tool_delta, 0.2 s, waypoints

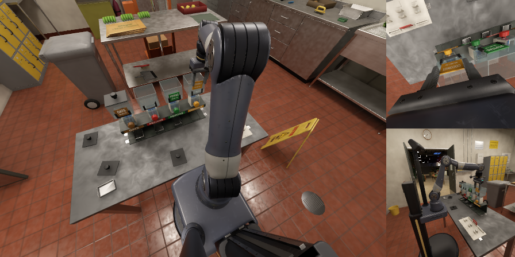R 31 426 577, -12 99 -2, -90 -12 -42, 60. Base. Head -24 56. Camera 751, 0 83 56, 100 0 0

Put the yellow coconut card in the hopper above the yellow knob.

R500498505500500500498 B500500500 E500500
